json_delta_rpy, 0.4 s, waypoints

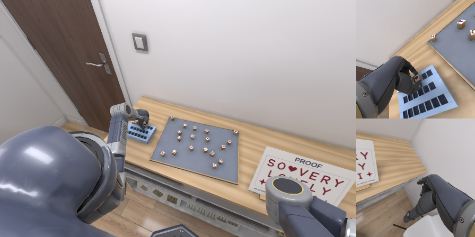R 334 -444 257, 0 0 -100, 68 -73 0, 72, tips 15 -12 123, 15 106 124, 6 44 75, -10 40 66, -22 39 60. L 469 503 48, 0 0 -100, -98 -20 0, 14, tips 15 -27 124, 15 -67 125, 6 -44 71, -10 -40 64, -21 -39 58. Base. Head 32 47. Camera 101 43 700, 58 36 -73, 53 -85 0

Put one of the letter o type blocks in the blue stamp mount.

{"right": {"position": {"x": -0.1, "y": 0.1, "z": 0.0}, "thumb": {"thumb_x": -0.2, "thumb_y": 0.3, "thumb_z": 0.1}, "index": {"index_x": 0.3, "index_y": 0.1, "index_z": 0.5}, "middle": {"middle_x": 0.0, "middle_y": 0.2, "middle_z": 0.1}, "ring": {"ring_x": 0.0, "ring_y": 0.2, "ring_z": 0.2}, "little": {"little_x": 0.4, "little_y": 0.7, "little_z": 0.7}}, "left": {"position": {"x": 18.3, "y": -36.0, "z": 28.5}, "rotation": {"roll": 0.0, "pitch": 0.0, "yaw": 6.9}, "thumb": {"thumb_x": -0.1, "thumb_y": 0.1, "thumb_z": -0.1}, "index": {"index_x": -0.2, "index_y": 0.4, "index_z": -0.1}, "middle": {"middle_x": 0.0, "middle_y": 0.0, "middle_z": 1.9}, "ring": {"ring_x": 0.0, "ring_y": 0.3, "ring_z": 1.4}, "little": {"little_x": 0.2, "little_y": -0.1, "little_z": 0.7}}}
